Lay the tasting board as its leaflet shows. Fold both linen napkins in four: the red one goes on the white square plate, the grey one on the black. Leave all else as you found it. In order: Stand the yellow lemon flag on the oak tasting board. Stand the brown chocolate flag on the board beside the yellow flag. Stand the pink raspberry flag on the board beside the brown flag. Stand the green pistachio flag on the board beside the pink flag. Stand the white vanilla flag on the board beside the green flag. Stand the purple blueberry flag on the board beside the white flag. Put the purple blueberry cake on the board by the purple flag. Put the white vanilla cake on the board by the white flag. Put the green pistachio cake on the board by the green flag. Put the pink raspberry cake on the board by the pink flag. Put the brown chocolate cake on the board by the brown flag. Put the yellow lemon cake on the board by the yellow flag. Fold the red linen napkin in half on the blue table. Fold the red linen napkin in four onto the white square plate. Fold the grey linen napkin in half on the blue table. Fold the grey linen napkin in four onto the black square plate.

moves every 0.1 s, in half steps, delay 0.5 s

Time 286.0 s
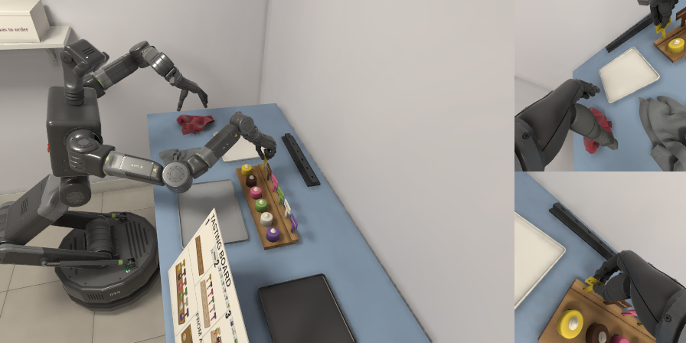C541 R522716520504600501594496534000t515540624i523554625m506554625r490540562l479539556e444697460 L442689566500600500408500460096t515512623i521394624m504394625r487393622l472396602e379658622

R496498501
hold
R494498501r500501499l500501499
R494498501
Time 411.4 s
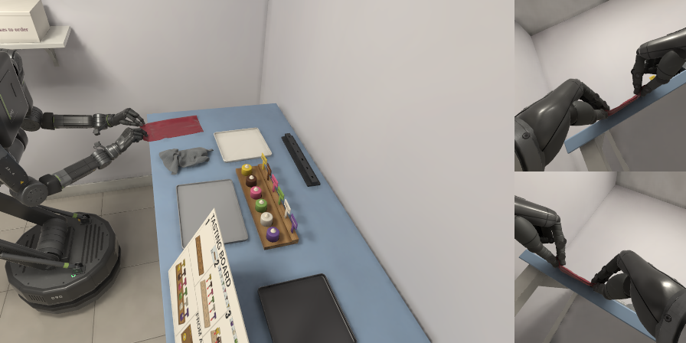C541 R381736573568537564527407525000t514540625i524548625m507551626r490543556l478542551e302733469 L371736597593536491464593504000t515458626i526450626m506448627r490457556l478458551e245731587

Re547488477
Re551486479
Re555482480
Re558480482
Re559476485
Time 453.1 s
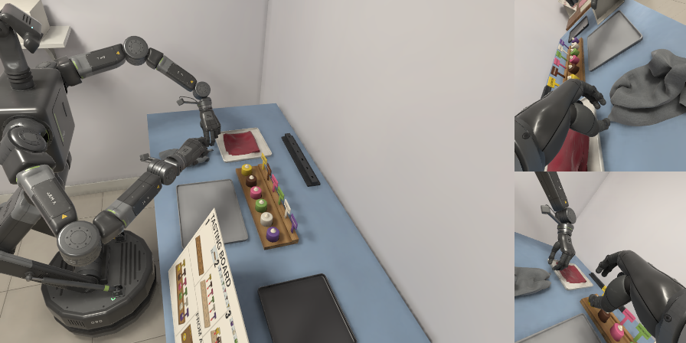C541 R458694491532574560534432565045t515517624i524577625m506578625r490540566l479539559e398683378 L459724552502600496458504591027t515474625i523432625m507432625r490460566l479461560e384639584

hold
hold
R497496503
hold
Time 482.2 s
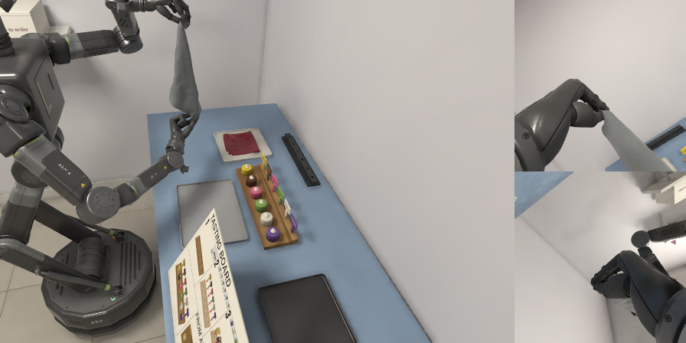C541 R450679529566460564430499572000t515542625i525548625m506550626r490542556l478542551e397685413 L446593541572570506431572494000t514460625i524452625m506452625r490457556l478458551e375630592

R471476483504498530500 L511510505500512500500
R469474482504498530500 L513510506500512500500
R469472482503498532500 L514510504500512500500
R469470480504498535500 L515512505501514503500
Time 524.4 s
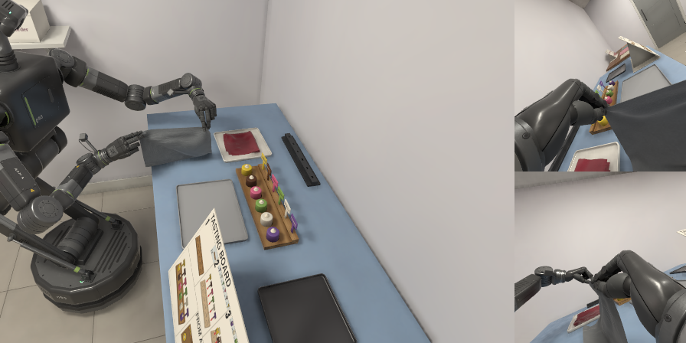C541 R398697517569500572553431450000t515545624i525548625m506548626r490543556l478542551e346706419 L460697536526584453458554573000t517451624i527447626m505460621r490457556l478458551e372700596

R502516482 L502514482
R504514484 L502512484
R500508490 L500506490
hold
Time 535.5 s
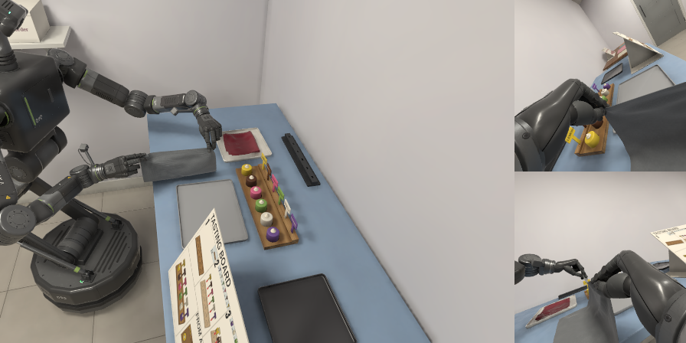C541 R405705493577517562557436448000t516545624i525549625m506548626r490543556l478542551e337698403 L467704512525585455458552574000t517451623i527447626m505461621r490457556l478458551e378697578

R493522523493494496500 L490524524497500497500
R491520522493494496500 L490522526
R490522524493494496500 L492522527496500499500
R492520527493492496500 L492522527496500499500
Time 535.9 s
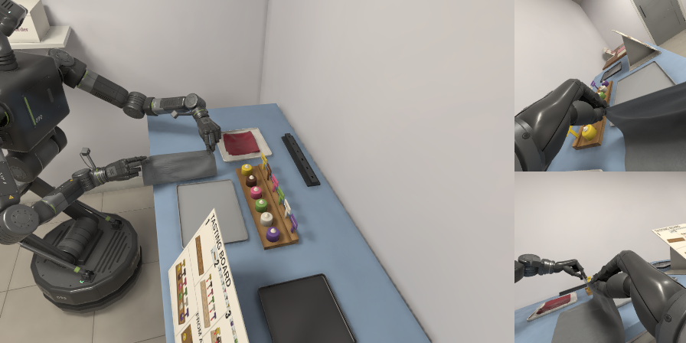C541 R405710495576518563557434450000t516545624i525549625m506548626r490543556l478542551e337700405 L466709516526585454458553574000t517451623i527447626m505461621r490457556l478458551e376700580

R492520527493492496500e513506515 L492522527497500497500
R489520528493494496500e514506518 L489522528497500497500
R489518528493494496500 L489522528497500497500
R492518527493494496500 L489522528496500499500
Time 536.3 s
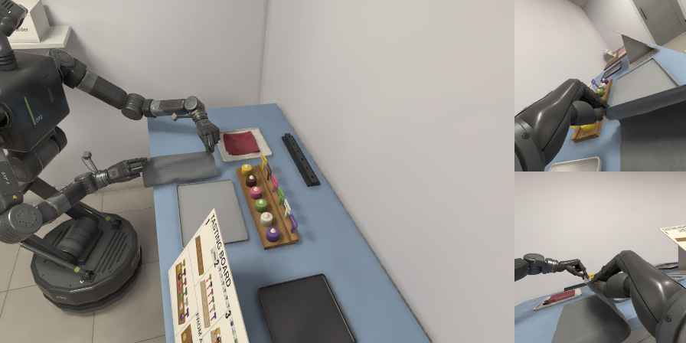C541 R403715500573519565557431456000t516545624i525548625m506548626r490543556l478542551e338702407 L465714520527583452459555573000t517451623i527447626m505461621r490457556l478458551e372704583

R492520525495494497500 L490522526496500499500
R491520522495496497500 L492520525
R491518522495496497500 L493520523497500497500
R491518522495494497500 L491520522
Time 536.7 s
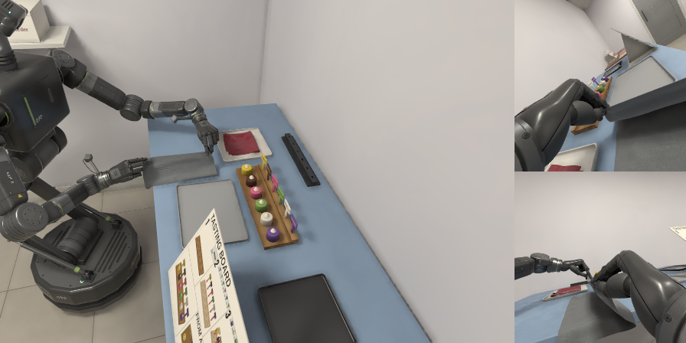C541 R402720505571520568557427463000t516545624i525548625m506548626r490543556l478542551e340704411 L464719526528582450460558571000t517451623i527447626m505461621r490457556l478458551e369707585

R491518522495494497500 L491520522497500497500
R493518521495496497500 L493516523
R494516517495496497500 L491518520498500500500
R494512517494496499500 L491514519498500500500
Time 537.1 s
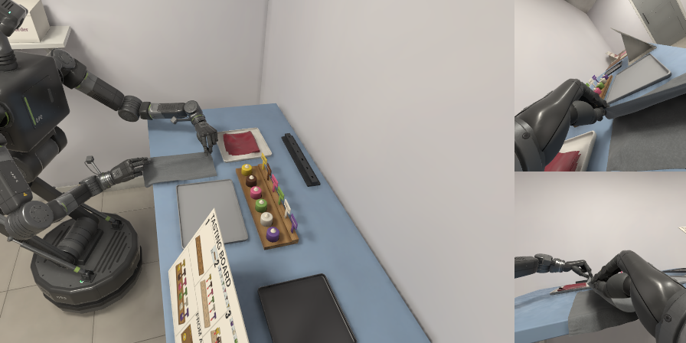C541 R400724511569521570556424468000t516545624i525548625m506548626r490543556l478542551e341706414 L462724532529580448460560570000t517451623i527447626m505461621r490457556l478458551e366710587

R492512515494496499500 L492514517499500498500
R492512515497496497500 L494514515497500497500
R493512513497496497500 L495512513
R495508511 L495510511
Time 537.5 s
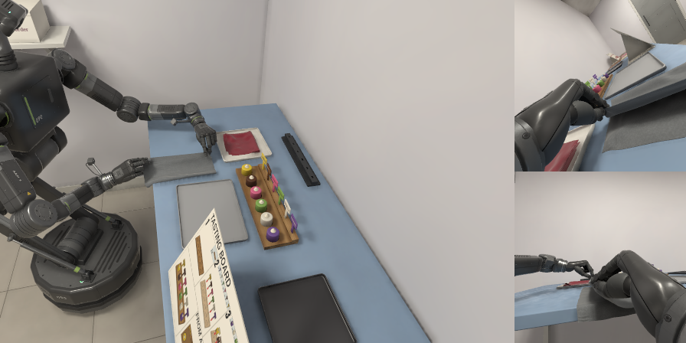C541 R399728516567522571556421473000t516545624i525548625m506548626r490543556l478542551e341708418 L460729536531578446461562568000t517451623i527447626m505461621r490457556l478458551e363711589

R497504505 L496504507
hold
hold
hold
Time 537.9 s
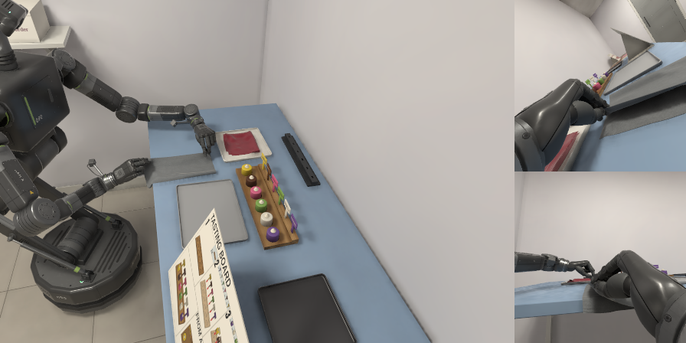C541 R398731519565524572555420477000t516545624i525548625m506548626r490543556l478542551e342710420 L459732540531577445462564567000t517451623i527447626m505461621r490457556l478458551e362713590

hold
hold
R499498498 L499496498
hold
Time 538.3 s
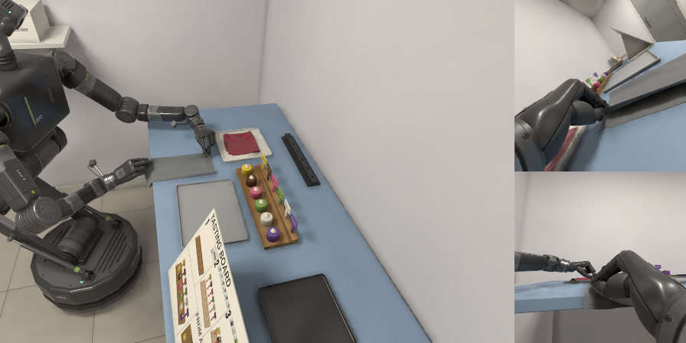C541 R397733521564524573555419478000t516545624i525548625m506548626r490543556l478542551e342710422 L459734542531577444462564567000t517451623i527447626m505461621r490457556l478458551e361713590

R499498498 L497496495
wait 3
R498500501 L499498504
R495500505 L499498506
R494502507 L499496506
R495502505t504532482i493484492m498483489 L497496505t503470483
R495500503t503522489i496491495m499491493r500499502l500499501 Lt501481490i493515494m500500499r500501502l500501501
Rt500501498i498504500m500506499r500499504l501498505 Lt499502498i497501498m501486503r500501503l501501503
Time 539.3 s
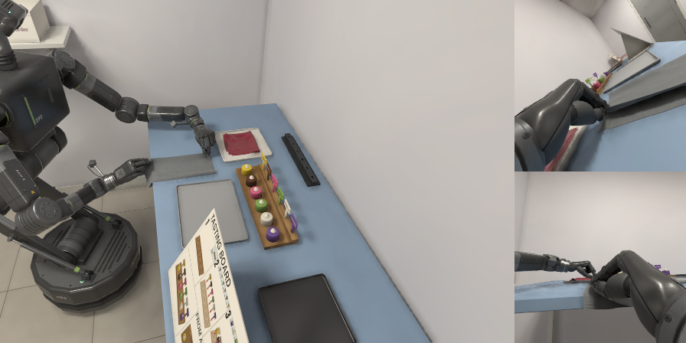C541 R397733520564524573555419478000t516545624i525548625m506548626r490543556l478542551e342710421 L459733541531577444462564567000t517451623i527447626m505461621r490457556l478458551e361713590

Rt499485500i499513500m501514499r500497507l501498507 Lt499517501i499489500m501482504r500502508l501503506
Rt499482501i499514500m500515500r500498507l501499506 Lt498521501i499489498m501476505r500501505l501502507
Rt498480502i498511499m500514501 Lt497523503i497491498m501475506
Rt499492501i499505500m499505501l500500502 Lt498511501i498497499m500488502r500500502l500500502
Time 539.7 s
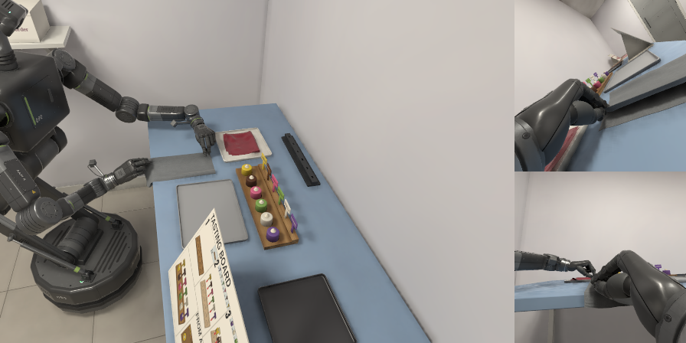C541 R397734521564524573555419478000t516546624i525548625m506548626r490543556l478542551e342711422 L459733542532577444462564567000t517451623i527447626m505461621r490457556l478458551e361713590

Rt500499500i499500500m500500501r500500502 Lt499504500i499500500m500499500l500500501
Rt500502500m500498500 Lt500502501r500500502
Ri500499500
Rt500501500 L498498500t500503501m500502500r500501501
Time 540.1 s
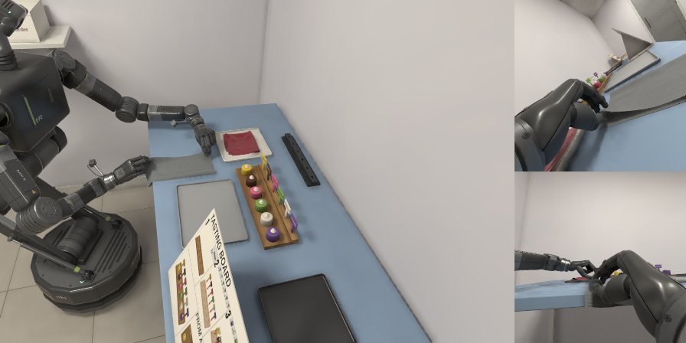C541 R397734522564524573555419478010t516535623i524560625m507561625r490540563l479539557e342711422 L459733543532577444462564567007t516464624i525438626m506444624r490459562l479461557e361713590

R500496500e508496502 Lm500501500
L498496500r500501501
hold
L498496500
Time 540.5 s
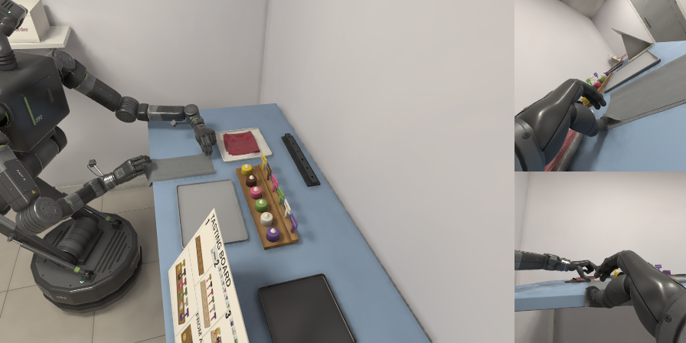C541 R396734522564524573555419478022t515528624i523565625m506565626r490540566l479539559e342711422 L459733543532577444462564567021t515470624i523435625m506434625r490459564l479461559e361713590

R498496500 L498496500
R496496501
R494498501 L497496503
R489498502 L496496509
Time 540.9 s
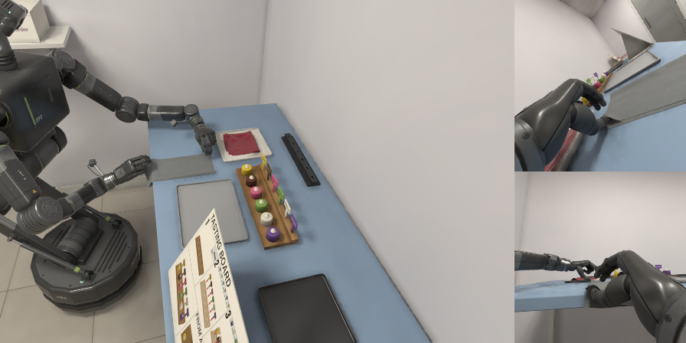C541 R397733522564524573555419478021t515529624i523564625m506565625r490540566l479539559e343710423 L459733543531577444462564567020t515470624i523435625m506436625r490460566l479461559e361713591

R485498505 L497496514
R480498506 L496496516e498496516
R480498506 L496496518t500499500
R483498504 L494496517
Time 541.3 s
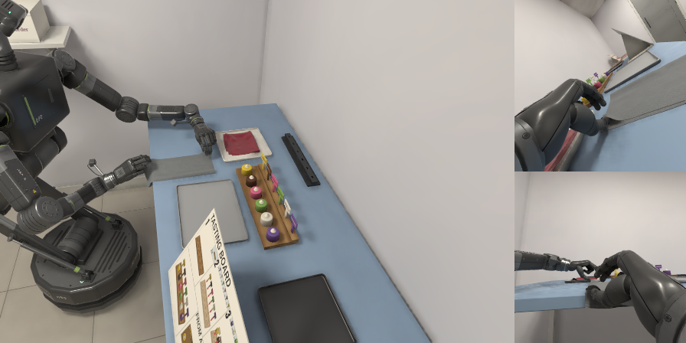C541 R396733522564524573555419478021t515529624i523564625m506565625r490540566l479539559e343710423 L459733543531577444462564567021t515472624i523435625m506436625r490460566l479461559e361713591

R485498503 L495496513
R485498503 L495496511t500499500
R482498500 L494492515
R478496497 L491486519
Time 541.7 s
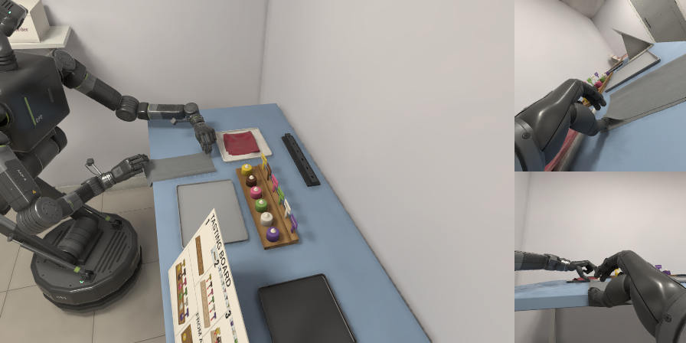C541 R394733523564524573555419478021t515529624i523564625m506565625r490540566l479539559e342711423 L458733546532577444462564567022t515472625i523435625m506436625r490460566l479461559e360713592

R473494492 L491482522
R471494491 L490480524
R473494494 L491482522
R477496494 L491484519
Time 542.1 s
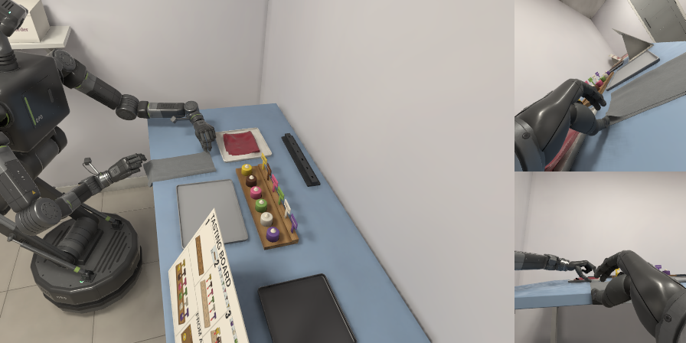C541 R391733524564524572555419478021t515529624i523564625m506565625r490540566l479539559e341712423 L458732549532577444462564567021t515471625i523435625m506436625r490460566l479461559e360712595

R484496496
L497494503
L498498500
hold
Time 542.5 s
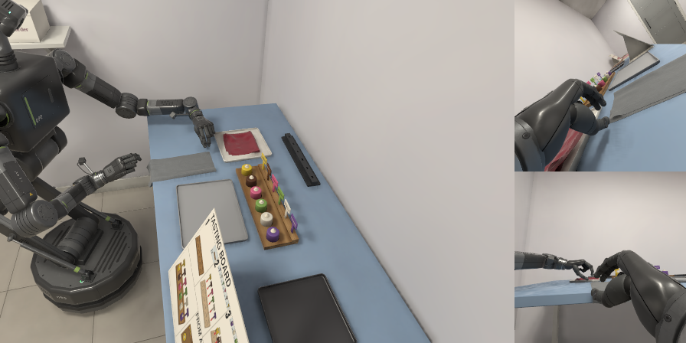C541 R385732522564524572555419478021t515529624i523564625m506565625r490540566l479539559e338713421 L456729554532577444462564567020t515471624i523435625m506436625r490460566l479461559e358712598

hold
hold
B498498504
B492490515
B483479530
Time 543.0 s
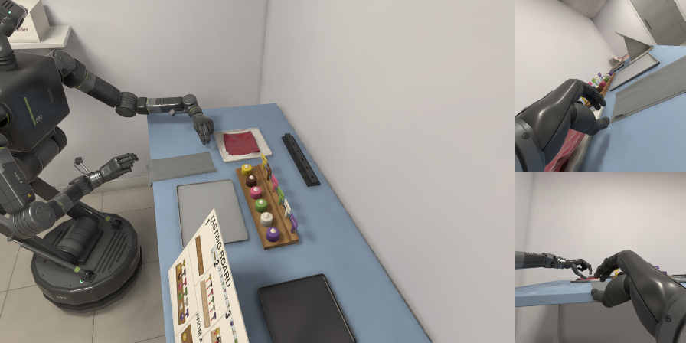C541 R383732522564524572555419478021t515529624i523564625m506565625r490540566l479539559e337713420 L455728556532577444462564567020t515471624i523435625m506436625r490460566l479461559e357712600

B474468545
L492490491501500498500 B468459556
B464453564
B462451569
B463452568
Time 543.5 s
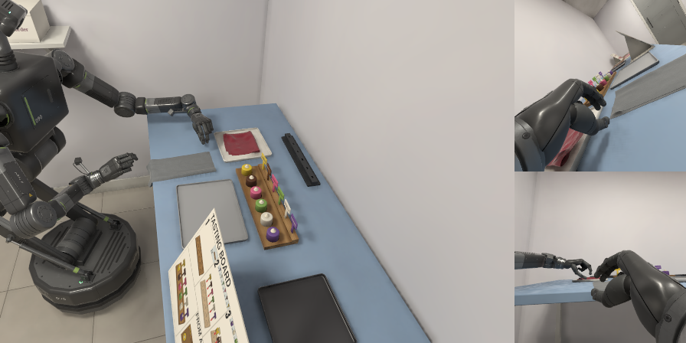C541 R381732523562525574556419480021t515529624i523564625m506565625r490540566l479539559e337713420 L452729559533577445460564565020t515471624i523435625m506436625r490460566l479461559e355712599

L501502503 B465454564
B470461555
B476470543
B484481528
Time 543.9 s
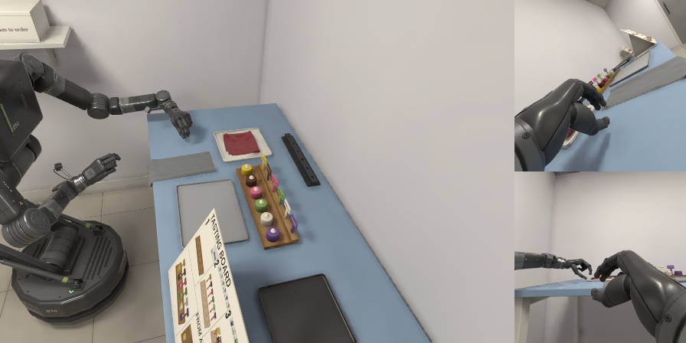C541 R362732519549524584558419489021t515529624i523564625m506565625r490540566l479539559e337713411 L427727567542577451450564558020t515471624i523435625m506436625r490460566l479461559e327712592

B493492512
hold
hold
hold
